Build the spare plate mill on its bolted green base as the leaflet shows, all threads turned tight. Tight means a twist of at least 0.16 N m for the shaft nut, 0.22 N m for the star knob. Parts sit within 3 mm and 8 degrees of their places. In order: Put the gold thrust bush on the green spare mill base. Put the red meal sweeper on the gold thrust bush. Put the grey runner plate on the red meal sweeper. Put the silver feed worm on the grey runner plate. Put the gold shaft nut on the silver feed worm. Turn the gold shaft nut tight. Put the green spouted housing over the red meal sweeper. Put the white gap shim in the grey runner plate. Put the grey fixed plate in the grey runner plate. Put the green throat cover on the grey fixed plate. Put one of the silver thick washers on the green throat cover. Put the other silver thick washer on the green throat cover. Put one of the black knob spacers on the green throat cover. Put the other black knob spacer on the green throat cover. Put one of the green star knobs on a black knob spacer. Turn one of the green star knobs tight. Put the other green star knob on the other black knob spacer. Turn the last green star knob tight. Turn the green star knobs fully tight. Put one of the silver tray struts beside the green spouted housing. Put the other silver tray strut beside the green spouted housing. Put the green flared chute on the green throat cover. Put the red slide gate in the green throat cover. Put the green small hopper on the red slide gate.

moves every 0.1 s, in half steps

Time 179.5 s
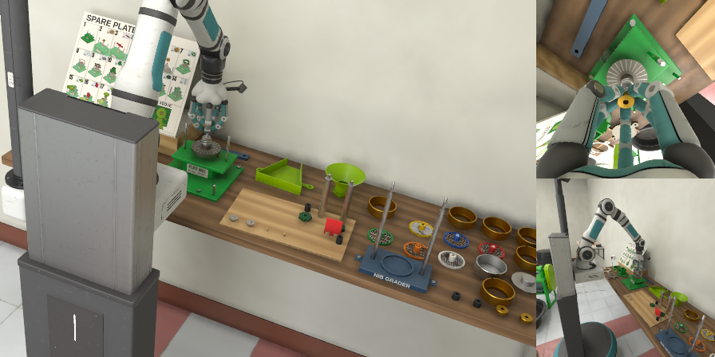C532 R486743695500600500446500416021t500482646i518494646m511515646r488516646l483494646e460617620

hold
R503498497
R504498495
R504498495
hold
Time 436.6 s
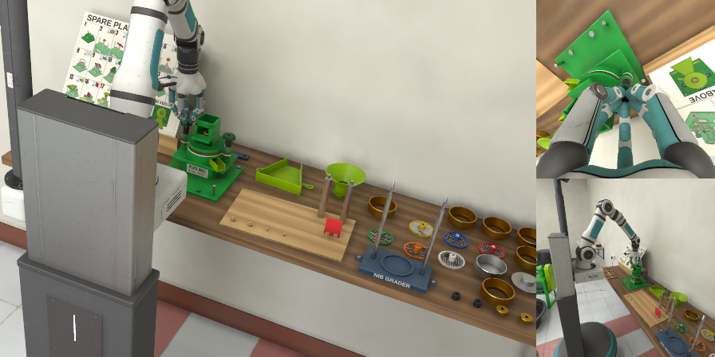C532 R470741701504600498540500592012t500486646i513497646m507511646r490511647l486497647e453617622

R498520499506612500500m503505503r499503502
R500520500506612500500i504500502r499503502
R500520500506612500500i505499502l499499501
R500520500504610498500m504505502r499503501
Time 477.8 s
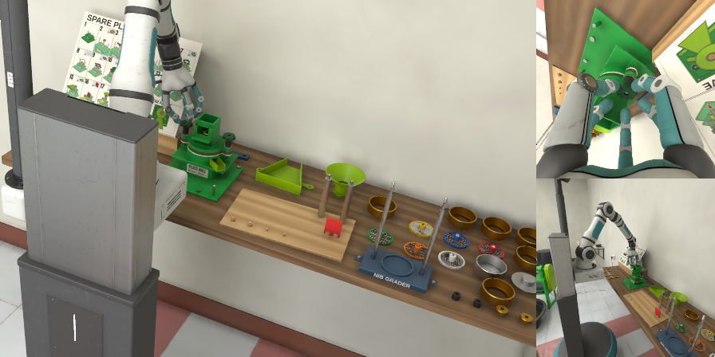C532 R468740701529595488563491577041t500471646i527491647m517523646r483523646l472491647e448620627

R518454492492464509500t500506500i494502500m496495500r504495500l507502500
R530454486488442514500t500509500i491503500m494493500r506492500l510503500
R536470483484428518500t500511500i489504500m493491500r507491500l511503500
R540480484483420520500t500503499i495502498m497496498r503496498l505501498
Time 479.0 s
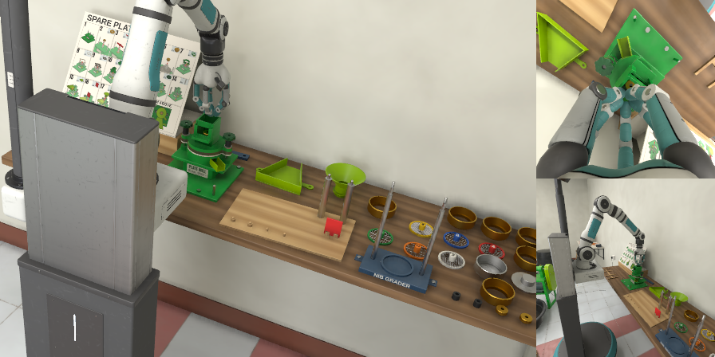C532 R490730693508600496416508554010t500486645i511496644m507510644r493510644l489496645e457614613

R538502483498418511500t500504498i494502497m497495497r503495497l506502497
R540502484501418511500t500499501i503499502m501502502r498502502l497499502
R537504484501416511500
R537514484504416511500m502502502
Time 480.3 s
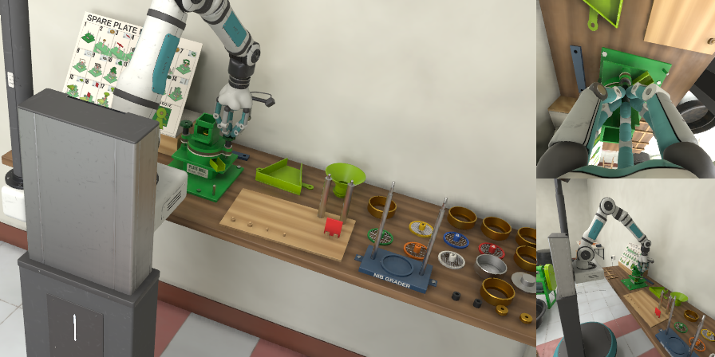C532 R503741688494600502412496453014t500485646i514495647m509512646r491512647l486495647e466617617

R501510498
R500520497
R500518497500510500500
R498520499499528502500i501499501
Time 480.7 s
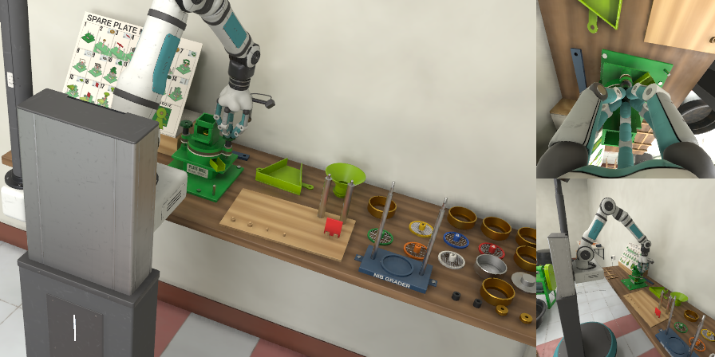C532 R504742688495600502410497457013t500486646i513496646m509511646r491512647l486496647e467617617

R498520499496560502500t500498501
R498520496495592503500
R498520496493606505500t500497502i502499502m499501501
R498520496493610505500i503499502m499502501
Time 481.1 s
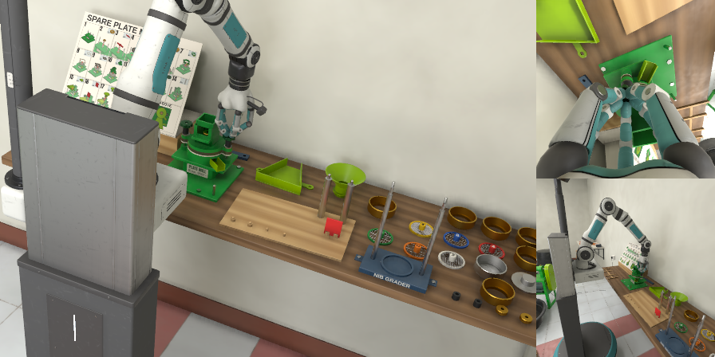C532 R504742689495600503402495520011t500487645i512495645m509510646r492512646l487498646e467617618

R497520495493610505500t500496503l499496501
R495520493493610505500m499503501
R495520490492612506500t500495504i505501503l498495502
R495520490492612506500t500494504i506500503m500503501r497500501l497496502
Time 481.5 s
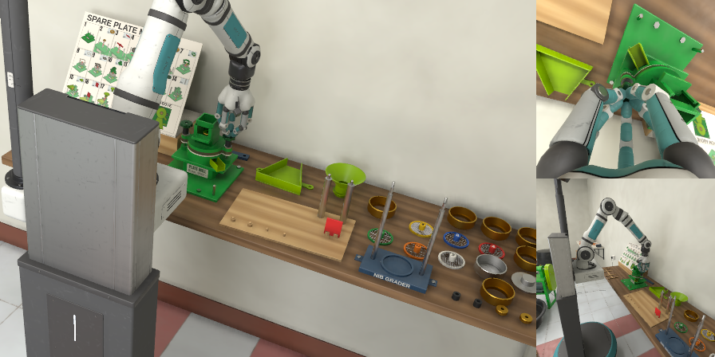C532 R504742689495600503447495585010t500489645i512496646m508512646r493512646l487497645e467617618

R495520490492610506500t500492504i506500503l497495502
R495522490492610506500t500491504l497495503
R495522490492612506500t500490504i506499503r496499501l497494503
R494522489493612505500
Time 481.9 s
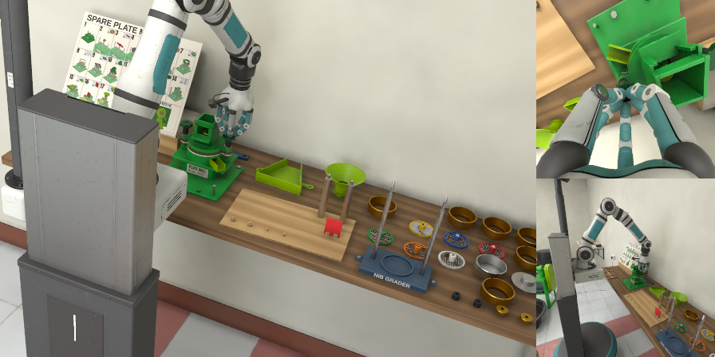C532 R504742689495600503523498597013t500488645i513495646m511511647r490512647l487498645e467618618

R495522490493610505500t500490505r500499500l496492504
R497522492493610505500t500490505i506500503r501500500
R495522493492610506500t500489505m496504501l494492504
R494522495493612505500i506501502l493492504
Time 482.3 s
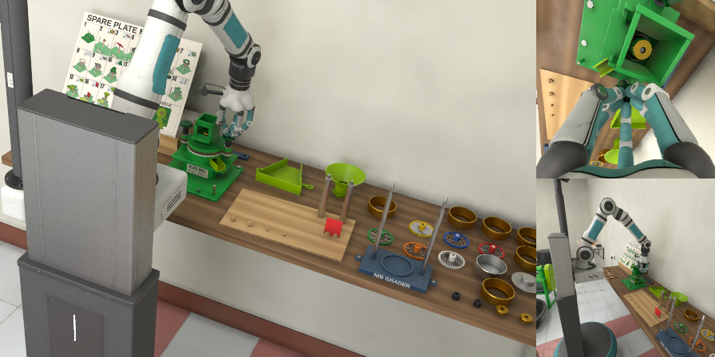C532 R504742689495600503586503552013t500486646i514494647m510511646r492514647l489496646e467617617

R495524493493612505500t500489504i506502502r500499499
R495524493493610505500m498504501l492493504
R494524495493610505500i506503502r499497499l492493504
R495524493492612503500i506505502m495506502r499496499l492493504
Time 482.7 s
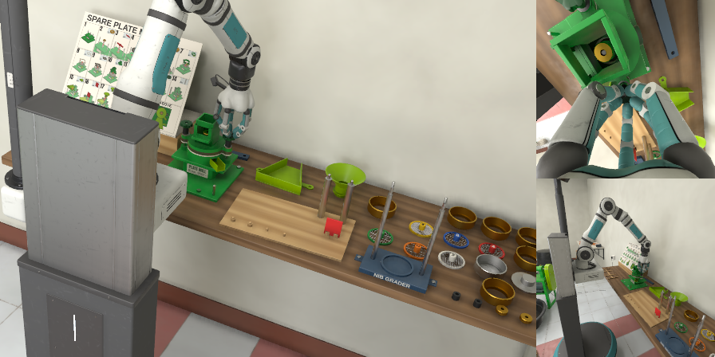C532 R504742689495600504597505475017t500482647i514492647m509511646r493516647l487495646e467617617

R497526495490612505500r498494499l492493504
R495526496492612506500t500495503i506506502l492495504
R494526495493612505500t500496502i506506502m496506502r498492498
R492526493492612503500t500505498i503504500m496508502r498491497
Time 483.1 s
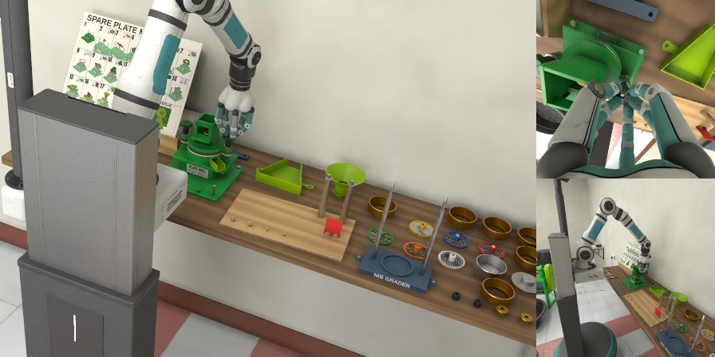C532 R505742688496600503549505413019t500477650i519498649m507508645r494517647l486496646e467617617

R493526496493610505500t500507497i496499499r498490497
R493524499493610505500t500509496i495497498m499510503
R493524499493610505500t500508497m499511504r494487497
R494520500495580503500t500506498i497499499m500511505r493485497l492491505
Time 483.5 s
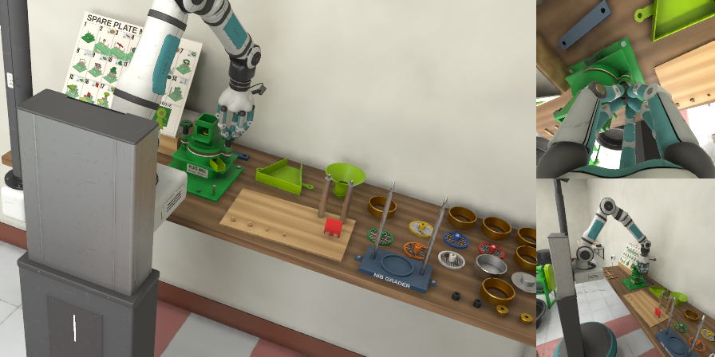C532 R504742688495600503475502403017t500482647i516496647m507509645r496520648l487498646e467617617

R494516500496538502500t500506498m500512505r492484496l491490505
R494506500t500506497r492482495
R496496502499504502500t500507497i497500499m501513505r492482495l492489505
R496494502m503511504r496483494
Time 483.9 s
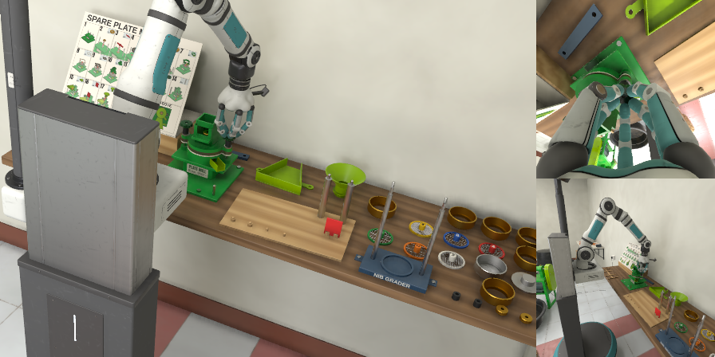C532 R504742688495600502467500406017t500485647i516495648m506516648r487510647l482491649e466617617

Rt500509496l495493502
R498498499t500499500i499500499m503499500r503502500l498497500
Rm501492498r504509503l499498500
Rt500496501i501500500m501491497r504510503l499499499
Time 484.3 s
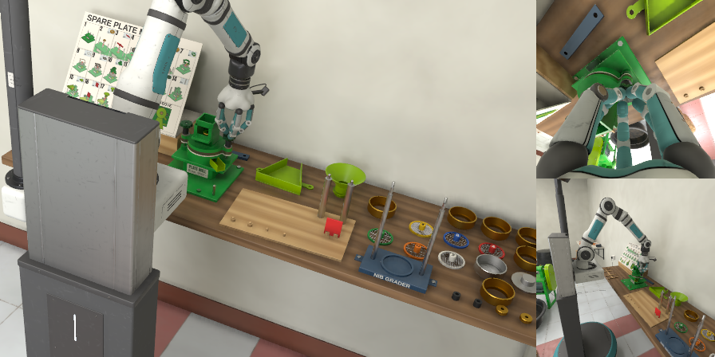C532 R504741688495600502467500406014t500487646i514495646m509517648r490508645l482487649e466617617

R498492499503498505500t500494501i504499500m502497498r500509502l497499499
R500482497507494514500t500497501i502500501m500498499r500504501l499501499
R501484496508478515500t500496501i504499501m502502500r498504501l495501500
R503494497509454511500t500494500i506498500m503504500r496505500l495505499
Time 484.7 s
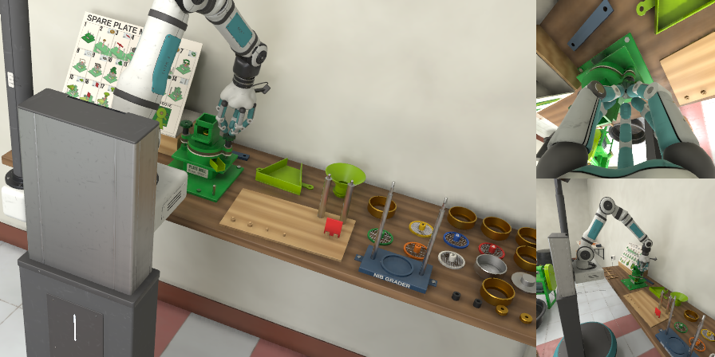C532 R503739688486599506478502402019t500482647i517495647m510514647r490514647l480488648e467617615

R501502498512438508500t500491500i509497500m506507500r494508500l494504499
R501502498513432506500t500490500i510497500m506508500r494509500l493502499
R501502498516432506500
R503502497516432506500l495499500
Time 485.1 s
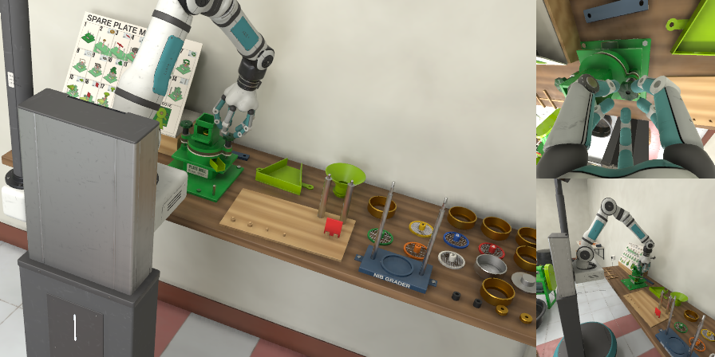C532 R503740688478597507526513404040t500472647i526492647m516522647r484523646l473491647e470618616

R503502497519432506500m501502500l498500500
R501502498519434506500
R501512498516444506500
R501524498510458506500
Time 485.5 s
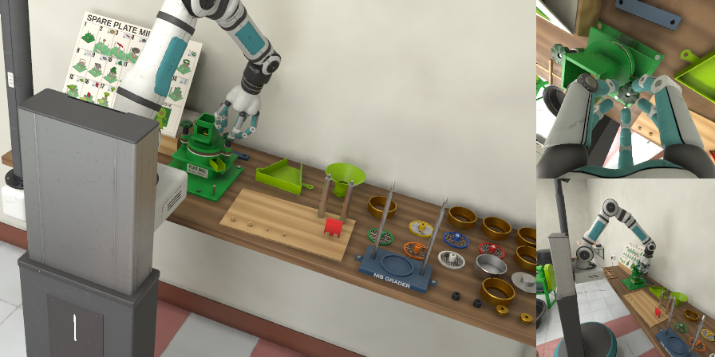C532 R504742688471595508563525427042t500471647i527491647m517523647r483524647l472491647e473619618

R500528497506468505500
R500524497504476501500t500501500i499500500m499499500r500499500l501500500
R501514498503486500500t500504500i495501500m497496500r502496500l504501500
Rt500505500r503496500l505501500
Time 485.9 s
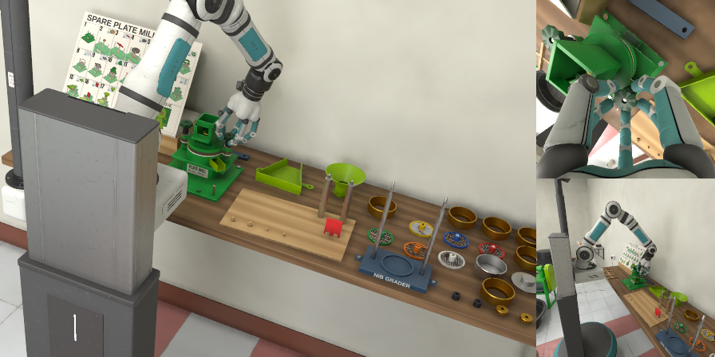C532 R504746688469595505573528438037t500473647i525492647m515521647r484522647l474492647e476622621

R500500497500498500500t500505500i495502500m497495500r503496500l505501500
Rt500501500i494502500m497495500r503496500l505502500
Ri499501500m497495500r501498500l500500499
Rt500507497i491503495m495493496r505493496l508503496
Rt500515493i481506489m489486489r511486490l518506490
